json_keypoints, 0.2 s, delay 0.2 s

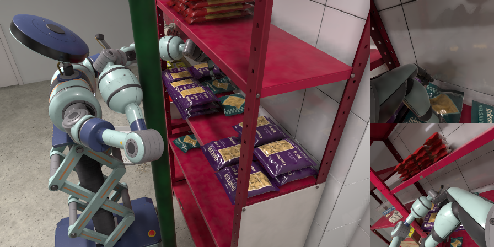R 299 -64 1337, 4 92 -40, 100 -2 6, 96, tips 15 -12 123, 21 106 124, 4 106 125, -13 107 122. L 736 81 1096, 34 -30 -89, -73 -68 -5, 86, tips 15 4 124, 24 -98 126, 6 -97 125, -10 -40 66. Camera 163 -1188 1792, 24 77 -59, 95 -31 -3
{"right": {"points": [293.7, -173.8, 1384.8, 240.8, -62.7, 1333.6, 356.6, -65.1, 1340.0], "thumb": [15.0, -12.0, 123.1], "index": [21.1, 105.6, 124.2], "middle": [3.9, 106.3, 125.3], "ring": [-12.5, 106.7, 121.6]}, "left": {"points": [695.1, 116.6, 1202.8, 697.1, 44.5, 1093.1, 775.0, 116.7, 1098.7], "thumb": [14.5, 4.0, 124.3], "index": [24.1, -97.5, 125.9], "middle": [6.2, -97.3, 125.3], "ring": [-9.8, -40.0, 65.8]}}

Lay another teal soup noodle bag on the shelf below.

{"right": {"points": [293.4, -173.5, 1384.9, 240.5, -62.5, 1333.7, 356.3, -64.8, 1340.1]}, "left": {"points": [701.8, 117.6, 1159.4, 703.8, 45.6, 1049.7, 781.7, 117.7, 1055.3], "thumb": [14.6, 3.9, 124.3], "index": [24.1, -97.7, 125.9], "middle": [6.7, -97.2, 125.4], "ring": [-9.8, -39.7, 66.0]}}
